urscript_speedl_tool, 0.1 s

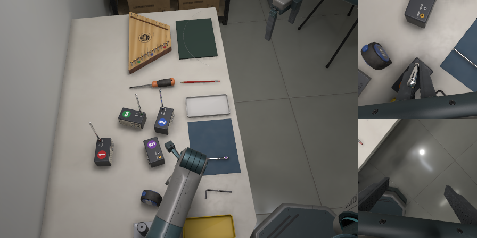R 363 914 944, 0 100 0, 77 0 64, 128. L -43 1056 372, -18 97 15, 66 0 76, 9. Camera 1126, -4 86 51, 100 4 0

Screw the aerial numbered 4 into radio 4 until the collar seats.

speedl(in_tool([0.000, -0.005, -0.001, 0.00, 0.00, 0.00]), a=5) # right
rq_move(0) # right
speedl(in_tool([0.006, -0.014, 0.002, -0.40, -0.01, 1.69]), a=5) # left
rq_move(255) # left
